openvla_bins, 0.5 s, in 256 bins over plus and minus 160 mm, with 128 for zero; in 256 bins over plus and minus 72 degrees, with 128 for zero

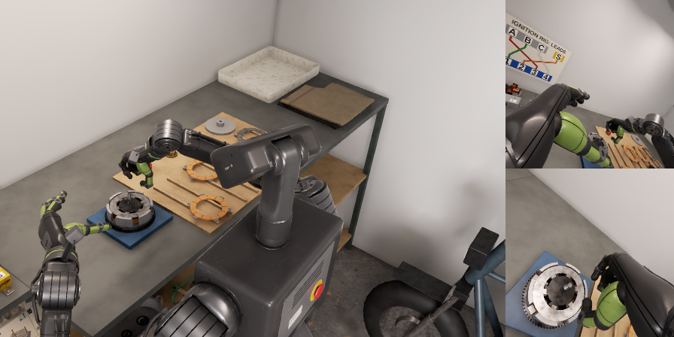R -319 40 1595, -9 81 58, -80 -41 45, 20, tips 16 22 106, 17 71 108, 6 44 74, -10 40 66, -22 39 60. L -352 90 1206, 37 -30 88, 84 51 -18, 96, tips 15 12 123, 21 -106 124, 4 -106 125, -13 -107 122, -28 -104 102. Base. Camera 1107, 9 -81 -58

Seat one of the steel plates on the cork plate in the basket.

128 128 128 128 128 128 96 166 186 107 134 184 121 126 210 156 122 198 164 114 175 159 128 128 128 128 128 128 255 128 128 128 128 128 128 128 128 128 128 128 128 128 128 128 128 128 128
